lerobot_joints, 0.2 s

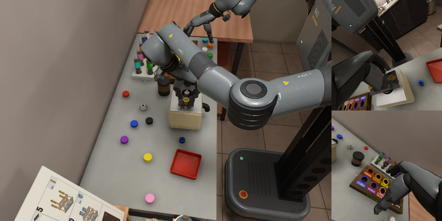R joints 45 100 -68 141 39 -51 79, 489 -260 996, 0 0 -100, 100 -1 0, 96, tips 17 -13 122, 29 106 123, 6 107 125, -18 107 121. L joints 77 45 -70 86 121 -101 -107, 507 96 997, 0 1 -100, 97 24 1, 30, tips 17 -23 124, 26 -70 124, 6 -70 125, -13 -40 67. Torso joints 701. Base. Camera 472 717 1642, 12 -64 -76, -99 -16 -2
{"right_j1.pos": 45.5, "right_j2.pos": 99.9, "right_j3.pos": -67.8, "right_j4.pos": 140.7, "right_j5.pos": 38.5, "right_j6.pos": -50.7, "right_j7.pos": 78.6, "right_grip.pos": 100, "right_thumb_x.pos": 16.9, "right_thumb_y.pos": -12.7, "right_thumb_z.pos": 121.9, "right_index_x.pos": 29.1, "right_index_y.pos": 106.0, "right_index_z.pos": 123.5, "right_middle_x.pos": 5.6, "right_middle_y.pos": 107.0, "right_middle_z.pos": 124.6, "right_ring_x.pos": -18.0, "right_ring_y.pos": 106.8, "right_ring_z.pos": 121.1, "left_j1.pos": 76.6, "left_j2.pos": 44.7, "left_j3.pos": -70.4, "left_j4.pos": 85.9, "left_j5.pos": 121.3, "left_j6.pos": -100.7, "left_j7.pos": -107.2, "left_grip.pos": 31, "left_thumb_x.pos": 16.7, "left_thumb_y.pos": -23.5, "left_thumb_z.pos": 123.8, "left_index_x.pos": 25.7, "left_index_y.pos": -70.3, "left_index_z.pos": 124.2, "left_middle_x.pos": 5.6, "left_middle_y.pos": -69.7, "left_middle_z.pos": 124.7, "left_ring_x.pos": -13.1, "left_ring_y.pos": -40.5, "left_ring_z.pos": 66.8, "t1.pos": 700.9, "forward.pos": 0.0, "left.pos": 0.0, "turn_left.pos": 0.0}

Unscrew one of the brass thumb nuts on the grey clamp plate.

{"right_j1.pos": 45.5, "right_j2.pos": 99.8, "right_j3.pos": -67.8, "right_j4.pos": 140.7, "right_j5.pos": 38.5, "right_j6.pos": -50.8, "right_j7.pos": 78.6, "right_grip.pos": 100, "right_thumb_x.pos": 16.8, "right_thumb_y.pos": -12.7, "right_thumb_z.pos": 121.9, "right_index_x.pos": 29.1, "right_index_y.pos": 105.9, "right_index_z.pos": 123.5, "right_middle_x.pos": 5.6, "right_middle_y.pos": 107.0, "right_middle_z.pos": 124.6, "right_ring_x.pos": -18.0, "right_ring_y.pos": 106.8, "right_ring_z.pos": 121.1, "left_j1.pos": 75.7, "left_j2.pos": 44.3, "left_j3.pos": -70.8, "left_j4.pos": 85.6, "left_j5.pos": 120.3, "left_j6.pos": -100.1, "left_j7.pos": -107.7, "left_grip.pos": 31, "left_thumb_x.pos": 16.4, "left_thumb_y.pos": -23.4, "left_thumb_z.pos": 123.5, "left_index_x.pos": 25.5, "left_index_y.pos": -70.5, "left_index_z.pos": 124.3, "left_middle_x.pos": 5.6, "left_middle_y.pos": -69.9, "left_middle_z.pos": 124.8, "left_ring_x.pos": -13.2, "left_ring_y.pos": -40.5, "left_ring_z.pos": 67.0, "t1.pos": 700.8, "forward.pos": 0.0, "left.pos": 0.0, "turn_left.pos": 0.0}
